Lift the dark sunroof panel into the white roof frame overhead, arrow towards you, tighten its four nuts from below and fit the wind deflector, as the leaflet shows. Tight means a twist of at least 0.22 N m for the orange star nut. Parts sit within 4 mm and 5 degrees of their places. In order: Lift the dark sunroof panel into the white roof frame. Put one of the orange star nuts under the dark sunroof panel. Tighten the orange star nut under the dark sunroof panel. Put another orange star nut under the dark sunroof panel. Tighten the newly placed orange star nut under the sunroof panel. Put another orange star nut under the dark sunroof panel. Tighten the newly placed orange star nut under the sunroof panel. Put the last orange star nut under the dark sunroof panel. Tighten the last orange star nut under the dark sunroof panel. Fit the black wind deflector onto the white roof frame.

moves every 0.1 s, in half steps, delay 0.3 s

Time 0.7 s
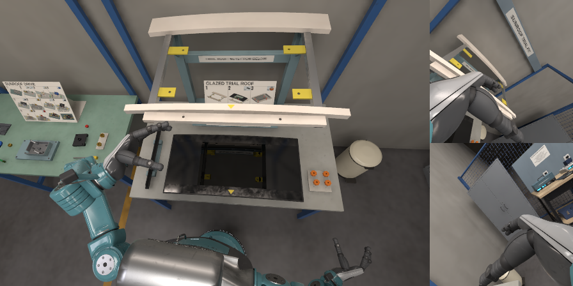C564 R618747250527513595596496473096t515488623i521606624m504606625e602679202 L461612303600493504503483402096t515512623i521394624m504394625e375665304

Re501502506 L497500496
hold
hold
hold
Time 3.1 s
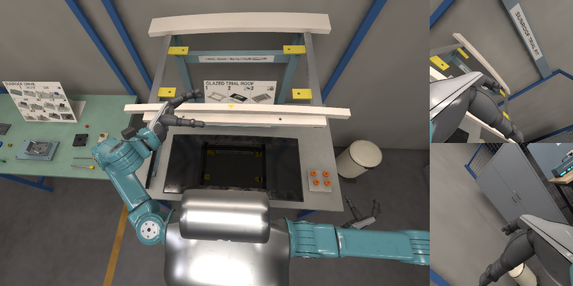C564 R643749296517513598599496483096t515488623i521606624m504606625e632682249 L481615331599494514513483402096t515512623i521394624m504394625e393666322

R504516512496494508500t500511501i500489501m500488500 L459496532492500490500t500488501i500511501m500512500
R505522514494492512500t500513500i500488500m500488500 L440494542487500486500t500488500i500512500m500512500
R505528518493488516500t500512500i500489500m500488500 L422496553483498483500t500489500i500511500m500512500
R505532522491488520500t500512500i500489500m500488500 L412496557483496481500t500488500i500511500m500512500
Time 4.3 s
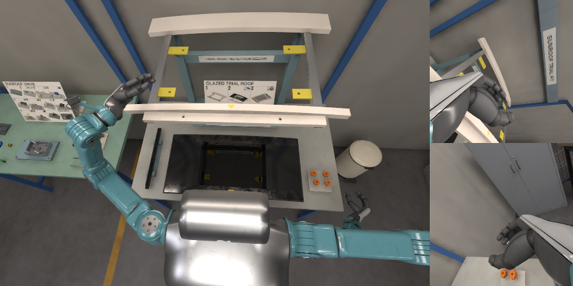C564 R642764307493525597596528500034t515522625i521571626m504572625e632680250 L438614357592469525510456411035t515478625i521429626m504428625e376687308

R485520531491492522500t500501500i500499500m500499500 L403536538488488488500t500499500i500501500m500501500
R483518531493492522500t500504499i500498500m500498500 L407542536488486490500t499500500i500499500
R479516531493492522500t500498501i500503501m500501501 L413552535486486495500t500502501
R477514531491492524500 L421560535484486495500
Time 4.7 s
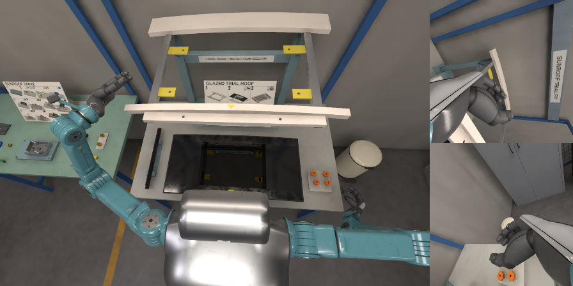C564 R639769313482529594590543504025t515527624i521566624m504568625e632679250 L417620366586463535512448415026t515473624i521434625m504431625e372693301

R477512533491492522500 L429570537482488497500
R475512533491492522500 L435578539482488497500
R473512533491492522500 L445584538480490499500e499526486
R471508533493492522500 L453590538478490501500e502526490
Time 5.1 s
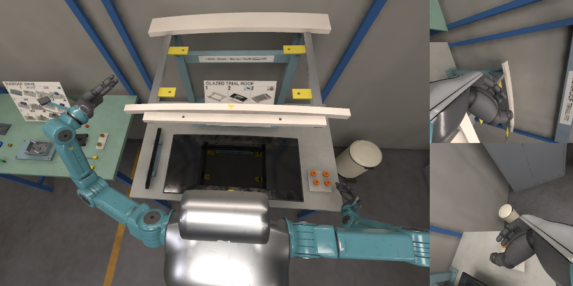C564 R634772320472530591581558506029t515525625i521569625m504569626e632679250 L400633374581464547518438423029t515475625i521431625m504431625e369697295

R471508531491492522500 L463594535478492501500
R471508531491492522500 L469598531478494501500
R471508533491492522500 L475600527478494501500
R471508531489494522500 L481604525476494501500
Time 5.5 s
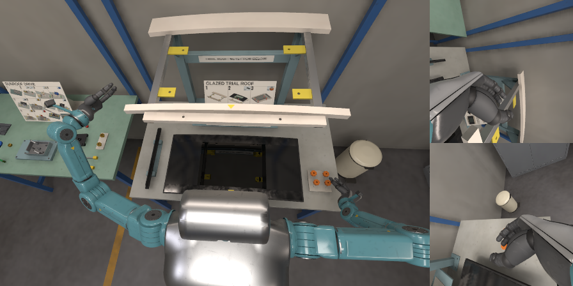C564 R628774326462529588570571507029t515525625i521569625m504569626e632681251 L390652382577472557522428434029t515475625i521431625m504431625e369703292

R473508531489494520500 L487606523478496501500
R471508531489492520500 L489606518478498501500
R475510529487492521500 L491608514478498501500e508530492
R477512527485494521500 L494608510478496501500e510532492
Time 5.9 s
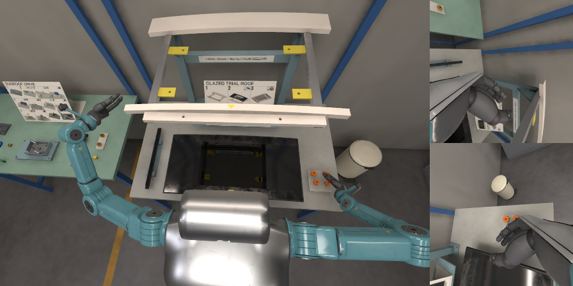C564 R622776333453528583557582504029t515525625i521569625m504569626e632684251 L385674388575482564525419448029t515475625i521431625m504431625e369709289

R479516525485494519500 L498608506478496501500e508530490
R483520523485496519500 L500608502478498501500e505526486
R485524519483496519500 L502610498478500501500e507526486
R487528517483498517500 L502608492478500501500e507526484
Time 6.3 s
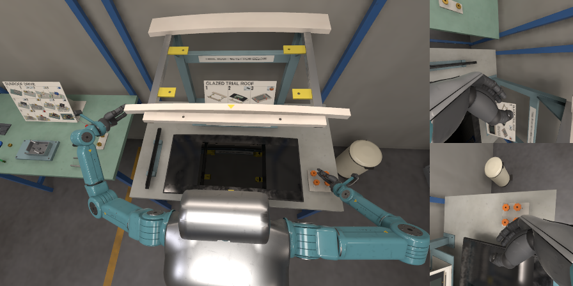C564 R616778339444529578544590498029t515525625i521569625m504569626e632690253 L384697390574492567526411461029t515475625i521431625m504431625e371715287

R491532514483498515500 L504606488478498501500e507526482
R492534510481500515500 L507608486478498501500e509526482
R494532506480500513500 L509606482480500501500
R494532504482500511500 L509606476480500501500
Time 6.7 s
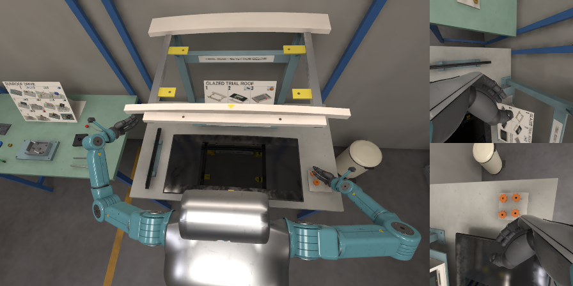C564 R613784342439531573532594487029t515525625i521569625m504569626e631699256 L384720389573503568527407476029t515475625i521431625m504431625e372721283

R496524502488500508500 L509606472480500501500
R498514500494500504500 L513604467480500499500
R500506500 L515602463480500499500
R500502500498500500500 L514600459480500501500e513526475
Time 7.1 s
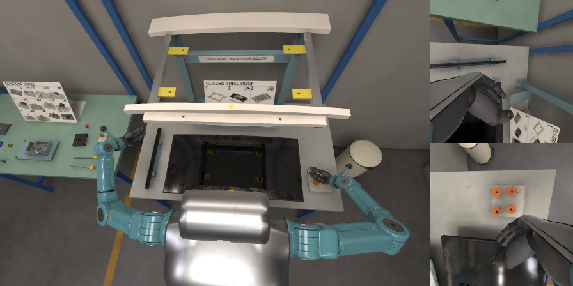C564 R612791343436534569524594476029t515525625i521569625m504569626e629706259 L386743384573514567527404490029t515475625i521431625m504431625e374726279

L514598455480500501500e515526475
L516596451480500501500
L518594447480500501500
L520590445482500499500
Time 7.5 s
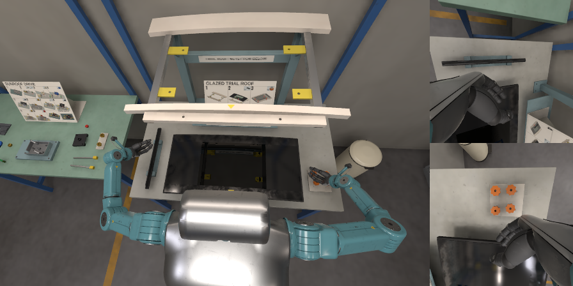C564 R612791343436534569523594475029t515525625i521569625m504569626e629706260 L389765375573523564527404504029t515475625i521431625m504431625e377731274

L518582449484500499500
L514570455486500501500
L511550468488502500500
L507530480
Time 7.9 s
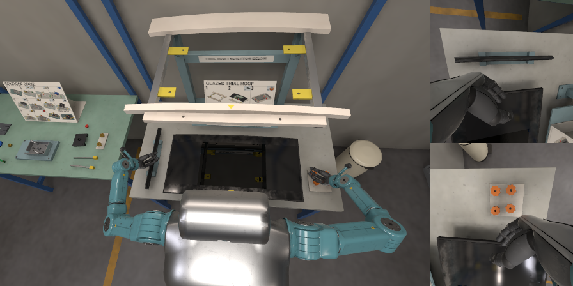C564 R612791343436534569523594475029t515525625i521569625m504569626e629706260 L393784364573530561526405516029t515475625i521431625m504431625e379735268

L504514492496500500500
hold
hold
hold
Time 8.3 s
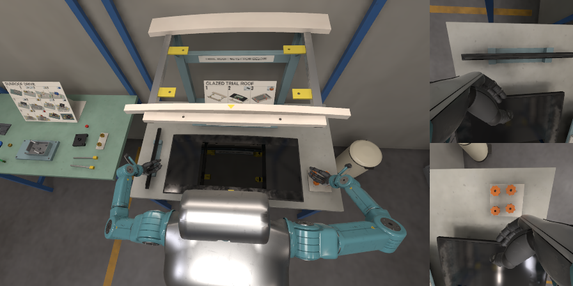C564 R612791343436534569523594475029t515525625i521569625m504569626e629706260 L394792359573534559527406521029t515475625i521431625m504431625e380736266

R498510500 L498508500502500500500
R496522498502500502500 L498522500502500498500
R492542498504500504500 L500540500504500496500e522524507
R490556500506502506500 L502554500506500494500
R488560502510502510500 L506560502508500490500
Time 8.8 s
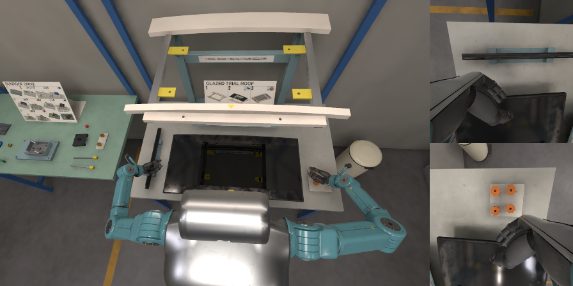C564 R612793343436534569523594475029t515525625i521569625m504569626e628708260 L394793359573534559527406521029t515475625i521431625m504431625e381737266

R486558505515500513500t500501500i500499500m500499500 L510558506511500486500t500499500
R480546511515500513500 L518544511513500485500i500501500m500501500
R475530517515500513500 L529528515513500485500
R471516523515500513500 L533516519511500486500
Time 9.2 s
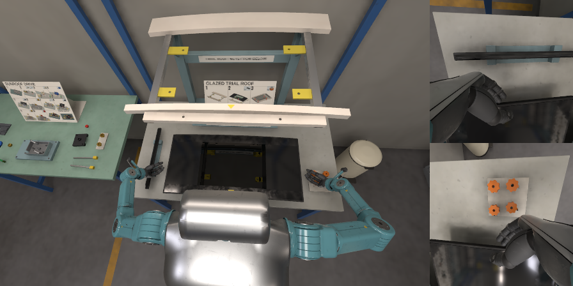C564 R610804344435526571518597481029t515525625i521569625m504569626e623721261 L395804360576526560520404516029t515475625i521431625m504431625e387743270

R467508525515502513500 L535510521511498486500
R467504527512502512500 L535504523511500486500
R469504525512500510500 L533502523512500488500
R477502521510500508500 L525502517508500490500
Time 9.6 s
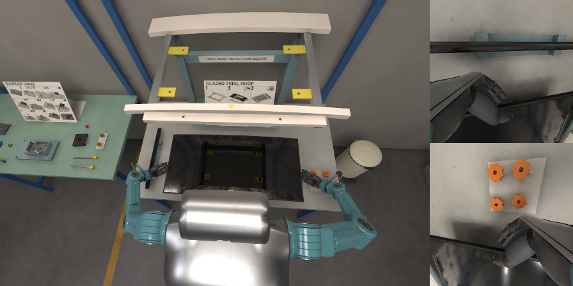C564 R604809347432511573508599492027t515526625i521568625m504568626e616731263 L401809363578512562509401507027t515474625i521432625m504432625e394747275

R484502513506500506500 L516502509504500494500
L508500504
R498500502
hold
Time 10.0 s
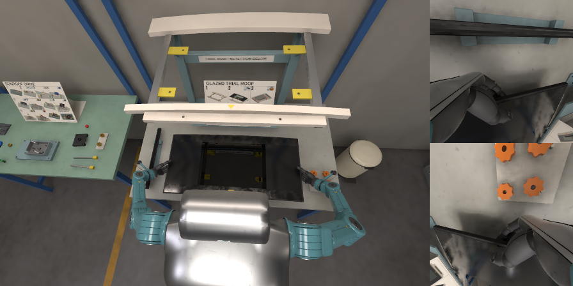C564 R599809352432501574501600500027t515526625i521568625m504568626e612736265 L407809367578501562501400501027t515474625i521432625m504432625e398749278

Rt500503500i500497500m500497500 Lt500496500i500502500m500503500
Rt500506500i500495500m500494500 Lt500494500i500504500m500505500
Ri500495500 Lt500494500i500504500m500505500
Rt500505500i500495500m500494500 Lt500495500i500505500m500505500
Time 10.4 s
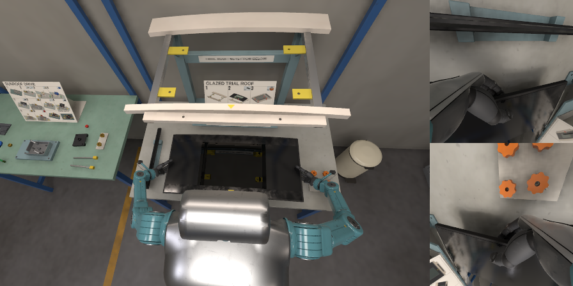C564 R598809353432500573500600500027t515526625i521568625m504568626e612736265 L408809367578500562500400500027t515474625i521432625m504432625e398749278

Rt500505500i500495500m500494500 Lt500495500i500505500m500505500
Rt500505500i500495500m500494500 Lt500495500i500505500m500505500
Rt500505500i500494500m500494500 Lt500495500i500505500m500505500
Rt500505500i500494500m500494500 Lt500495500i500505500m500505500
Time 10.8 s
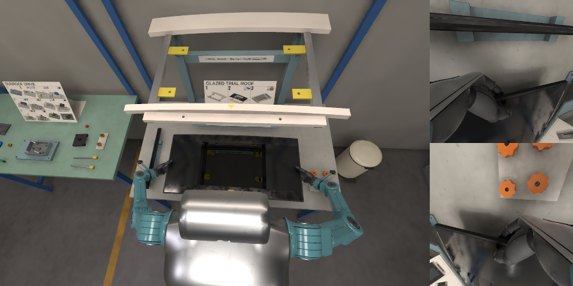C564 R598809353432500573500600500014t515532625i521562626m504561626e612736265 L408809367578500562500400500014t515467625i521438625m504438625e398749278

Rt500501500i500494500m500494500 Lt500495500i500505500m500505500
Rt500504499i500498499m500499499 Lt500499500i500505500m500505500
Rt501513496i499494497m500497498 Lt500498499i500504500m500502500
Rt502523491i499488494m500495496 Lt501487496i499507497m500503498
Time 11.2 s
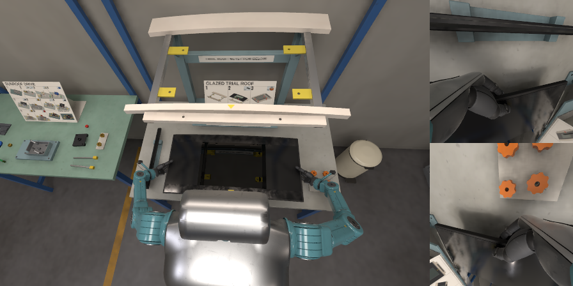C564 R598809353432500573500600500003t515536625i521555626m504553626e612736265 L408809367578500562500400500003t516462625i521444626m504445626e398749278

Rt503528487i499485492m501492495 Lt502476491i499513494m500506496
Ri499485493 Lt503470486i499517491m500508495
Ri499484493m501491496
Lm501509496
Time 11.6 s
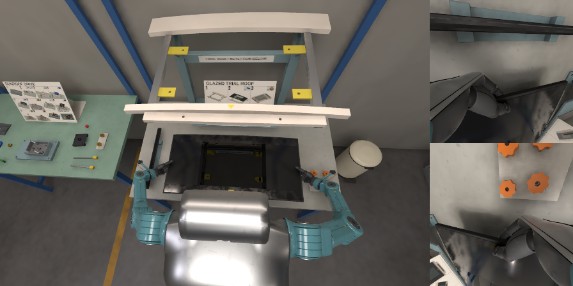C564 R598809353432500573500600500000t516539624i521552625m504552625e612736265 L408809367578500562500400500000t515460625i521446625m504446625e398749278

L496500504502498500500
hold
hold
R504496502 L494496504
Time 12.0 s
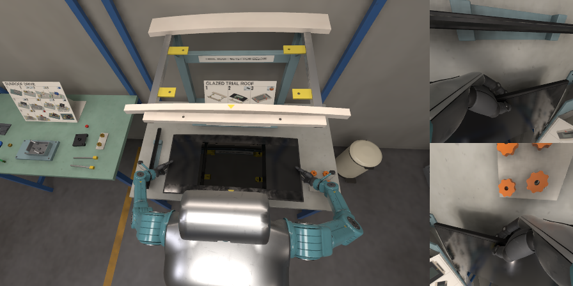C564 R597809352432500573500600500000t518538625i527551625m505551625e612736265 L408809367578500562499400500000t518461625i528448625m504448625e398749278

R504492502 L494492504i492516492
R506482502 L494482504
R506470504 L496470504
R506450504i492482491 L498452500t502474488i498520491m501512494
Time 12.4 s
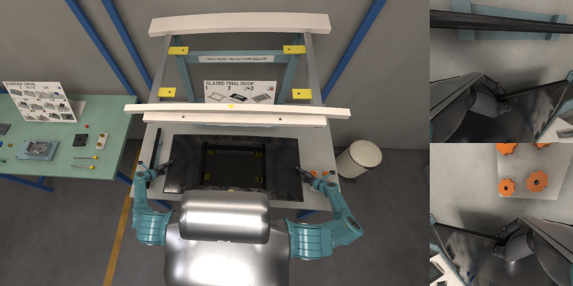C564 R597809352432500573500600499000t518538624i527552625m505551625e612736265 L408809367578500562499400500000t518460625i526447625m504447625e398749278

R504430504i491484493 L498434500i500521491m501513493
R502418502i494481492 L496412502e477488469
R500406500 L498406500
R500396502 L498398500m501515493
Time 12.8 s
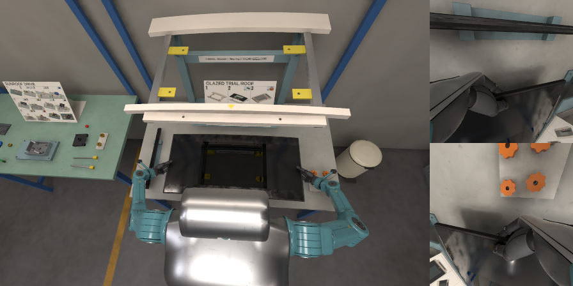C564 R598802353432501573500600499000t516544623i520557626m505556627e617731262 L408802367578501563500400501000t516454623i521441626m504441627e395748273

R502394500 L498394498
R502392498 L496388498
R504388500 L496386498
R504388500 L496386498e472474489
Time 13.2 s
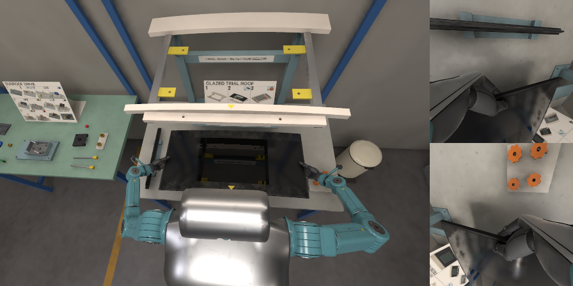C564 R598784353432501573500600499000t518544623i525558627m506556627e625716257 L408784367578501563501400501000t514453623i516440626m503441627e388744266

R506388502504500500500 L496388498e474474495
R504398500 L496394498502498500500
R504408500 L496406498
R506432500 L496432498
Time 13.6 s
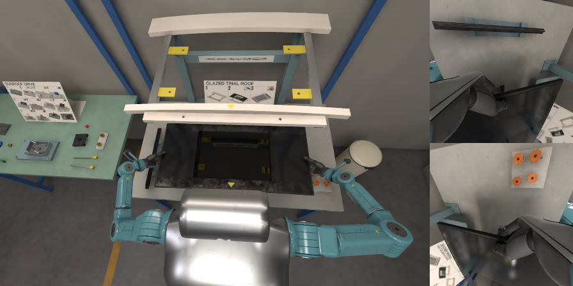C564 R598763353432501573500600499000t518544623i526558627m506557627e631699255 L408763367578501562500400501000t514453623i516440626m503441627e382738264

R506454502 L496452500
R504474502 L496472500
hold
R506488500
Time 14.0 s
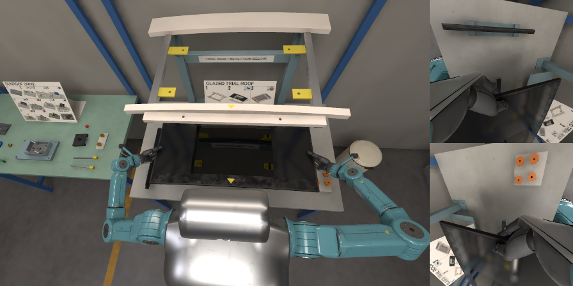C564 R598750352432501573500600499000t518544623i526558627m506556627e632688254 L408751366578502563501400501000t514453623i516440626m503441627e378734264

L496488498
hold
B497500500
B488500500
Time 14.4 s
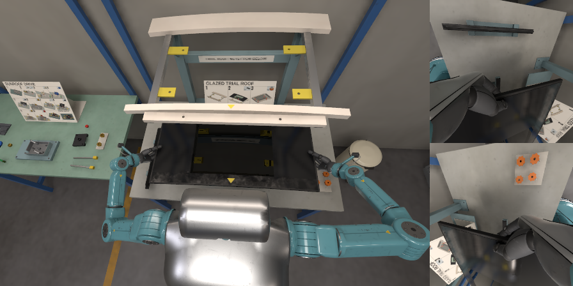C564 R598749353432500573499600499000t518544623i526558627m506557627e632687254 L408750367578501563501400501000t514453623i516440626m503441627e378734264

B477501500
B465501499
B454500499
B446500499
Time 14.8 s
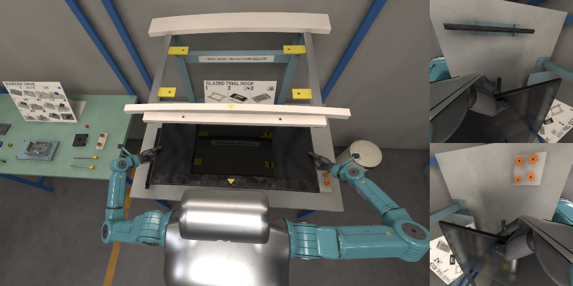C564 R597750349432501573499600499000t518544623i526558627m506557627e632687249 L408750363578501563501400501000t514453623i516440626m503441627e377734259

R506490496 B441500500
B438501500
B437501499
B438501499
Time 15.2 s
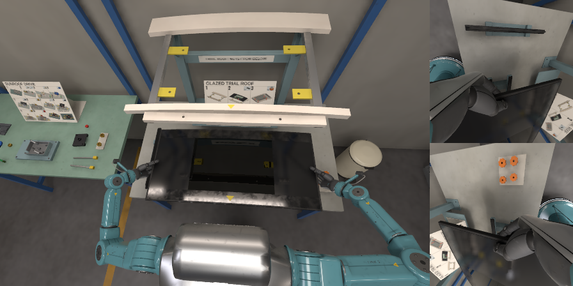C564 R596749325432500573499600499000t518544623i526558627m506557627e630687226 L406750339578501562501400501000t514453623i516440626m503441627e376734237

B442500499
L496488500 B449500500
B457500500
B467501500
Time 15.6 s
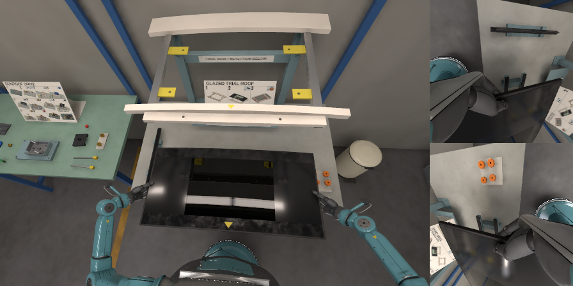C564 R593749297432500573499600499000t518544623i526558627m506557627e627687199 L404749312578501562501400501000t514453623i516440626m503441627e373734210

B478501499
B490500499
hold
hold
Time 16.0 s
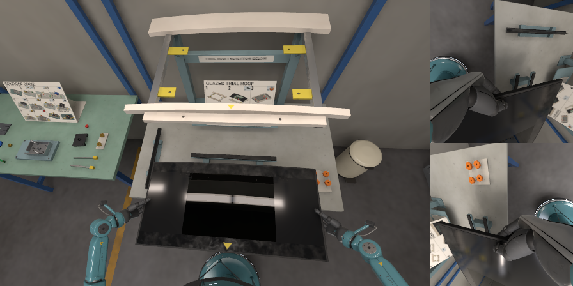C564 R592749281432500574499600499000t518544623i526558627m506557627e626687183 L402749296578501562501400501000t514453623i516440626m503441627e372734194

hold
hold
hold
hold
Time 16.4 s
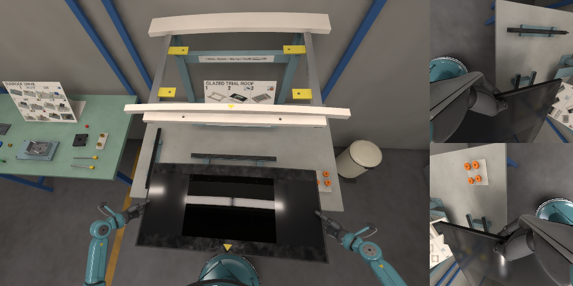C564 R593750282432500574499600499000t518544623i526558627m506557627e626687183 L403750297578501562501400501000t514453623i516440626m503441627e372734194

hold
hold
hold
R500480494500500500500 L500480494500500500500
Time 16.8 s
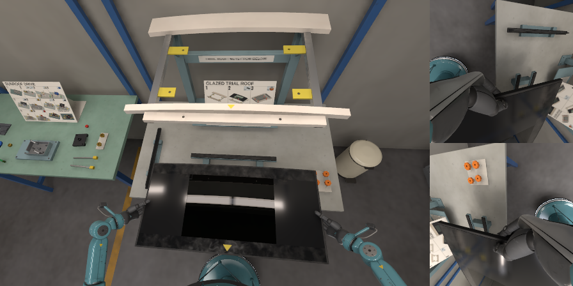C564 R592749281432500574499600499000t518544623i526558627m506557627e626687183 L403750296578501562501400501000t514453623i516440626m503441627e372734194

R500466496 L500464496
R500440498 L500438496502500500500
R500416498504500500500 L500416496
R500396496 L500396496
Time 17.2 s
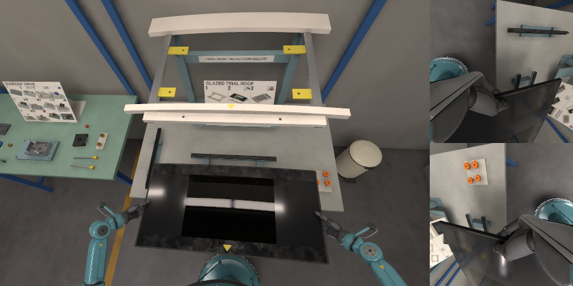C564 R592747281432501574499600498000t518544623i526558627m506557627e626685182 L403747296578502562501400502000t514453623i516440626m503441627e371733194

R500388494 L498386496
R500382496 L498382496504500498500
R502382496 L500382496
R502382496504500500500 L500380496
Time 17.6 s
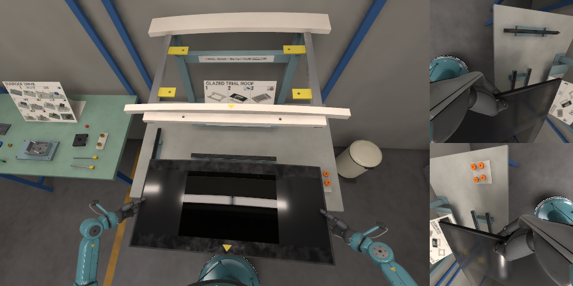C564 R592729281432500574499600499000t518544623i526558627m506557627e624670180 L403729296578502562502400501000t514453622i516440626m503441627e366725197

R502382496 L500380494
R500382496e475444483 L498382494
R500382496e473446485 L498382494
R500380496504500498500e473452485 L498380494
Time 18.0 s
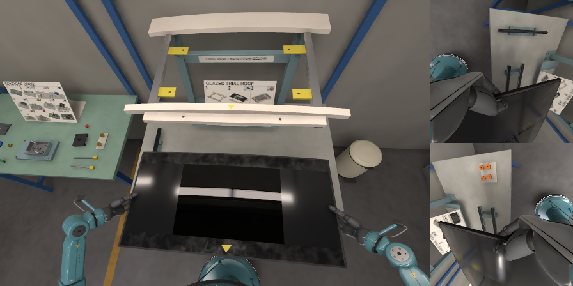C564 R592706280433500574499600499000t518544623i526558627m506557627e620657176 L403706296579501562501400500000t514453623i516440626m503441627e361714202

R502380496e473458487 L500380494504500500500
R502382496504500500500e474460491 L500380494
R502382496e474462495 L500382494
R500382496e474464499 L498380494
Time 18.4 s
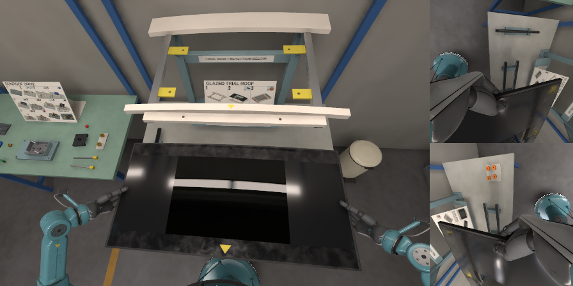C564 R592683280432500574500600500000t518544623i526558627m506557627e614646173 L403683296579501562501400499000t514453623i516440626m503441627e357696205

R500382496504500500500e474464503 L498382494
R500386496e472466507 L498384496
R502390498e473468513 L500390498
R502402500504500500500e477472517 L500402500502498498500
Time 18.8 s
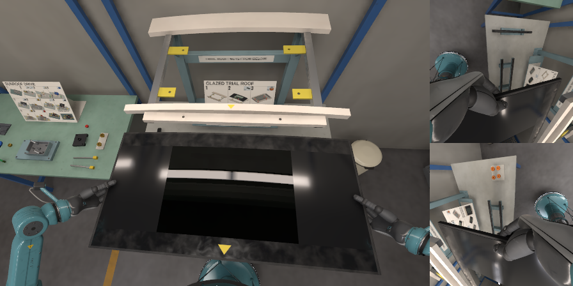C564 R592661280432499574499600500000t518544623i526558627m506557627e609639173 L403660296579501562502400499000t514453622i516440626m503441627e357670203

R500416502e487482519 L500416500
R500440500e497494514 L500440498
R502460498 L500460496
R502476496 L500478494
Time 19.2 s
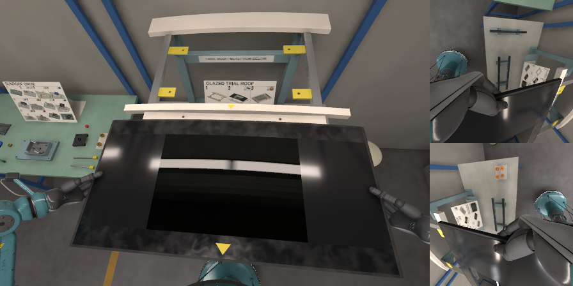C564 R592642281432499574499600501000t518544623i526558627m506557627e605633176 L403641297578500562501400499000t514453623i516440626m503441627e363653203

R500484494
hold
hold
hold
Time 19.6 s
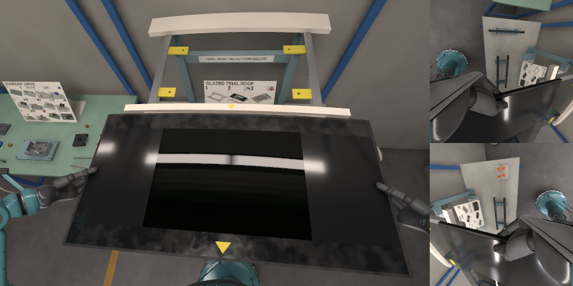C564 R593638282432498574499600501000t518544623i526558627m506557627e604633178 L403637297578500562501400498000t514453623i516440626m503441627e365650204

B503500500
B510500500
B519501500
B530501501
B540501501
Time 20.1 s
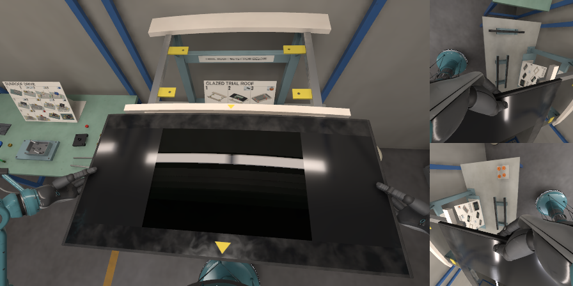C564 R593637282432498574499600502000t518544623i526558627m506557627e605633180 L403637297578500562501400498000t514453623i516440626m503441627e365650206

B548501501
B554501501
B560501501
B564502501
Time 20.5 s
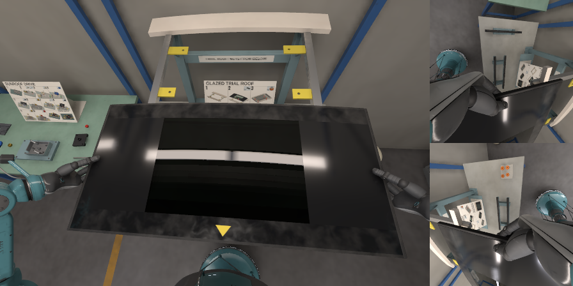C564 R593638297432498574499600502000t518544623i526558627m506557627e605633196 L404637312578500562501400498000t514453622i516440626m503441627e366650222

B566502501
B566502501
B565502501
B563501501
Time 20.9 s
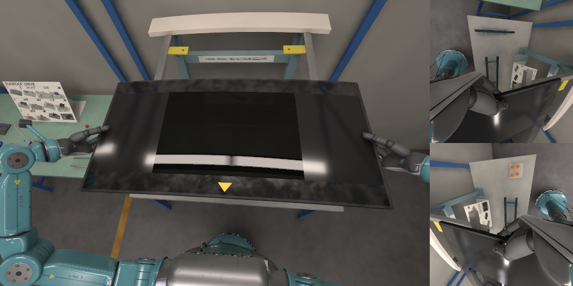C564 R594638324432498573499600501000t518544623i526558627m506557627e607633225 L405637339578500563501400498000t514453622i516440626m503441627e367650249

B558501501
B552501501
B546501501
B538501500
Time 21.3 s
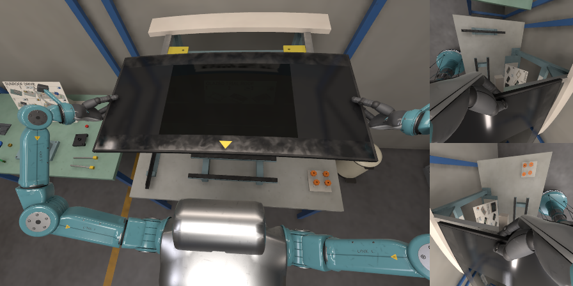C564 R595638354432498573499600501000t518544623i526558627m506557627e608633253 L406637368578500563501400498000t514453623i516440626m503441627e368650277

B528501500
L500488486 B518501500
B508500500
hold
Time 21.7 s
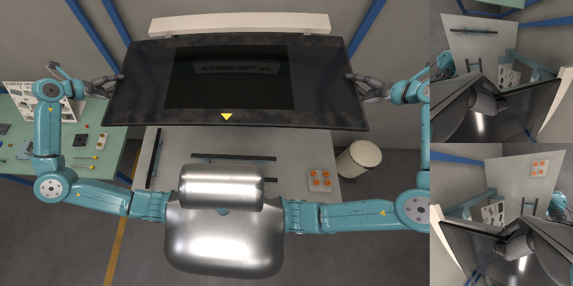C564 R596638374432498573499600501000t518544623i526558627m506557627e609633270 L407638387578500563501400499000t514453623i516440626m503441627e369650294

hold
hold
hold
hold
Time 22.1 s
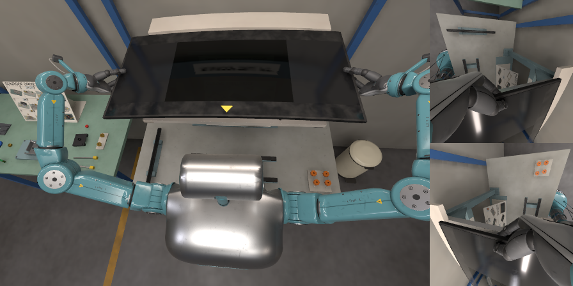C564 R596638376432498573499600501000t518544623i526558627m506557627e609633272 L407637389578500563501400498000t514453622i516440626m503441627e369650296

hold
hold
hold
hold
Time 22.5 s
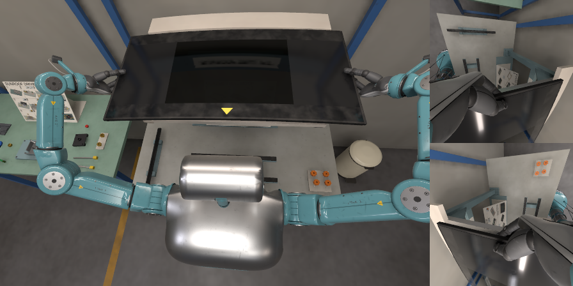C564 R596638376432498573499600501000t518544623i526558627m506557627e609633272 L407637390578500563501400498000t514453623i516440626m503441627e369650296

hold
R500492502500500500500 L500492502
R502492510 L502492512
R507494526 L507494530
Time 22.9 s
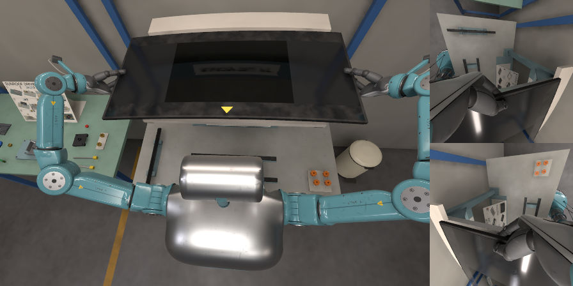C564 R596638376432498573499600501000t518544623i526558627m506557627e609633272 L407637389578500563501400498000t514453622i516440626m503441627e369650296

R512496544 L512494548
R514498558502502500500 L514496564500502500500
R514500562 L514498570
R512502558 L512502564
